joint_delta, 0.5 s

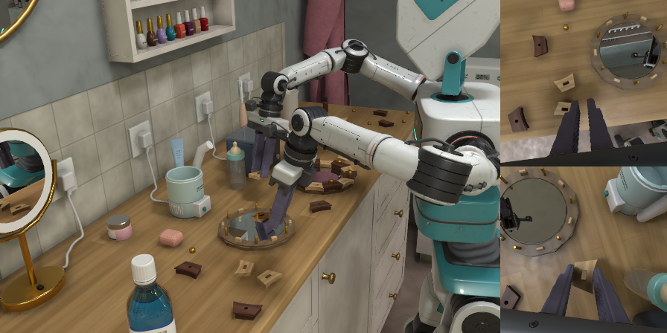R joints 116 17 -114 74 -62 68 1, 573 -43 97, 17 20 -97, 75 -66 0, 33. L joints 138 65 -123 114 -78 76 -152, 467 298 130, 31 -9 -95, -29 -96 0, 14. Torso joints 395. Base. Camera 276 1338 715, 21 -90 -39, -98 -21 -5

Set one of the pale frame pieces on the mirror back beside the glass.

R428296504269495502572492 L500499500500501500500500 B500500500
